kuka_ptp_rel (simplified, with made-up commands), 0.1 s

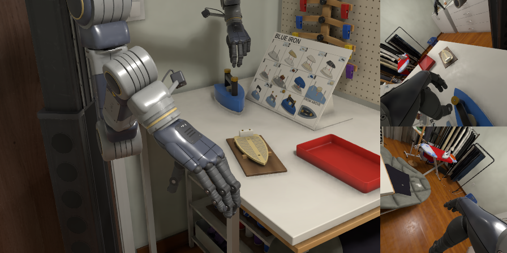R joints 40 4 20 127 23 -100 -31, 302 -419 1040, 0 0 -100, 94 -34 0, 96, tips 15 -12 123, 21 106 124, 4 106 125, -13 107 122, -28 104 102. L joints 35 84 109 64 -87 -107 -170, 297 529 1008, 0 0 -100, -33 94 0, 38, tips 15 -20 125, 24 -73 125, 6 -73 126, -10 -40 66, -22 -39 59. Torso joints 718. Base. Camera 394 -1030 1441, -16 90 -41, 99 16 -4

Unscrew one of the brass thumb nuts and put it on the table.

L: PTP_REL {A1 0.42, A2 -1.47, A3 0.41, A4 -1.24, A5 0.97, A6 1.02, A7 0.29}
L: GRIP(27.3)
L: SET_thumb({thumb_x 0.5, thumb_y -9.1, thumb_z -2.0})
L: SET_index({index_x -0.5, index_y 4.0, index_z -0.9})
L: SET_middle({middle_x 0.0, middle_y 3.7, middle_z -1.5})
L: SET_ring({ring_x 0.0, ring_y 0.3, ring_z -1.0})
